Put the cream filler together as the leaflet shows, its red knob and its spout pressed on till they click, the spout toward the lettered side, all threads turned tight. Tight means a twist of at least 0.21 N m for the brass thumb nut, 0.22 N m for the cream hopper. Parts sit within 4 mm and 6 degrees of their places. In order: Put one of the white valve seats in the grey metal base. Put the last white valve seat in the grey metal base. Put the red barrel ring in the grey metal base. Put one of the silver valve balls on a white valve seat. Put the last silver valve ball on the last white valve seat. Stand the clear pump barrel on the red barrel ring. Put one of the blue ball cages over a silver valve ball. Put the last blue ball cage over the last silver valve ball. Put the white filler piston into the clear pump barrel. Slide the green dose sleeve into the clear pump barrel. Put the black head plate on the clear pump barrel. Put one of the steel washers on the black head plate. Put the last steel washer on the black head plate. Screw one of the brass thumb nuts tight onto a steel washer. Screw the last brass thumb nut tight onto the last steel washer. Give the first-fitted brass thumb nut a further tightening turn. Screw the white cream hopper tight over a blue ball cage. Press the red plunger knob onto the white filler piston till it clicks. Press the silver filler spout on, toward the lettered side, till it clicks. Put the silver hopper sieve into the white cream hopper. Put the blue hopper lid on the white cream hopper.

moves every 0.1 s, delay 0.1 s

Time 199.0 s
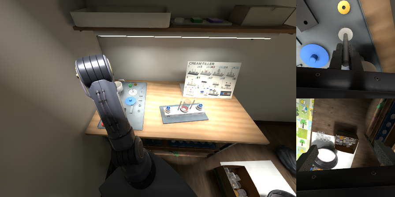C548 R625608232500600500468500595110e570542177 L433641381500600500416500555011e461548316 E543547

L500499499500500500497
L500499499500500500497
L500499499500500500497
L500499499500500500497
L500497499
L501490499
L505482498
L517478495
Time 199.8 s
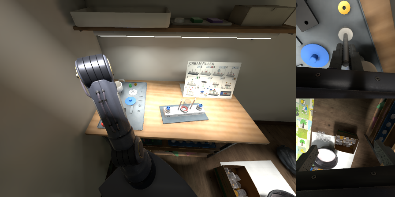C548 R625608232500600500468500595110e570542177 L434639381500600500416500555011e461547314 E543547

L530477492
L542477489500501500500
L548478488
L551480488500501500500
L551481488500501500500
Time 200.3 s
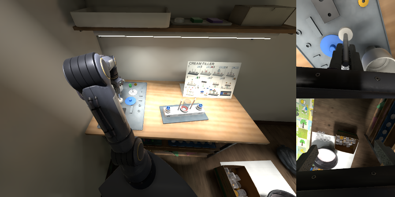C548 R625608232500600500468500595110e570543177 L453628377500600500417500556011e461542302 E543547

L551481488500502500500
L551481488
L553481488500502499500
L551482489
L551481489
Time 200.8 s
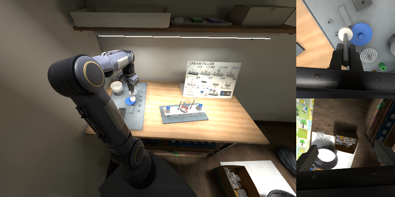C548 R625608232500600500468500595110e570543177 L480618371500600501419499558011e460540297 E543547

L550481489500501500500
L551480490500502500500
L552480490
L551480491499501499500
L552480491500502499500
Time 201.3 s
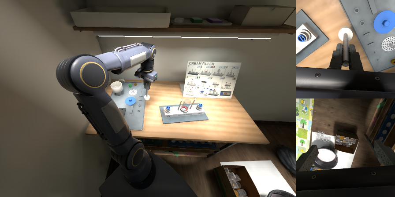C548 R625608232500600500468500595110e570543177 L507609365500600500420499560011e463541302 E543547

L551480492
L550479492500501500500
L551479492500501500500
L552481493500502500500
L553483493
